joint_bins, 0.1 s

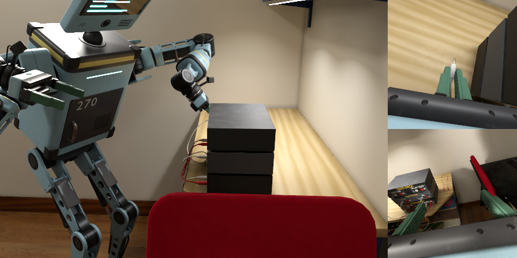R joints 39 53 35 132 -95 78 0, 453 -372 358, 82 47 -33, 50 -87 1, 110. L joints 137 52 -121 135 -129 91 122, 475 293 143, 54 37 -76, 57 -82 0, 10. Torso joints 393. Base. Camera 1164 -887 551, -53 78 -32, 83 56 -1

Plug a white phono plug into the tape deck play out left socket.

129 129 128 128 128 128 128 255 129 117 135 131 139 134 135 0 127 128 128 128
